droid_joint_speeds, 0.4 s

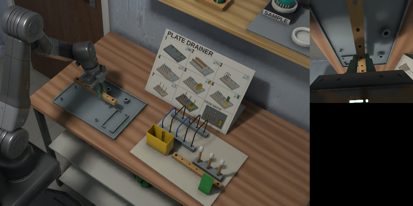R joints -8 37 100 -26 49 -64, 509 -72 96, -1 -33 -94, 100 -1 -1, 20. Torso joints 482. Base. Camera -339 -870 1429, 54 33 -77, 56 -83 4

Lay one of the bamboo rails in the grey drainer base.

[-0.13, 0.18, 0.00, -0.05, -0.13, 0.21, 1.00, 0.000, 0.000, 0.000, 0.000]
